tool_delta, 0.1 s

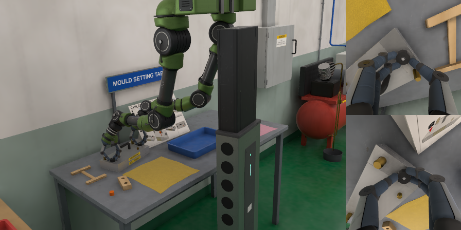R -249 765 1907, 0 100 0, 98 0 20, 19, tips 0 -19 144, 12 14 145, -12 20 146. L -382 764 1691, 0 100 0, -96 0 -29, 21, tips 0 21 144, 12 -22 147, -12 -12 145. Base. Camera 833, -2 30 95, 100 5 0

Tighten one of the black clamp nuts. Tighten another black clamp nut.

R496502500500500519485t500527487i500486494m500474489 L505500499500500501505t500503500i500497500m500496500 B500500500
